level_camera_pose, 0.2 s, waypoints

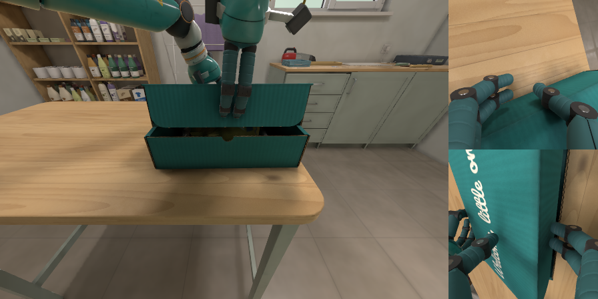R 11 72 288, -10 94 34, 1 34 -94, 68, tips 0 -42 145, 12 43 147, -12 43 147. L -15 155 481, 35 89 30, 91 -25 -33, 25, tips 0 22 145, 12 -21 147, -12 -21 147. Base. Head 0 34. Camera 218, 0 57 82, 100 0 0
R503518322490594534501534406068t500500500i500500500m500500500 L496539370535589530591475467025t500500500i500500500m500500500 B500500500 E500500

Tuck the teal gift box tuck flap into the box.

R503519323490593534501535406064i500494499m500497500 L496539370535589530591475467026t500501501i500500501m500499501
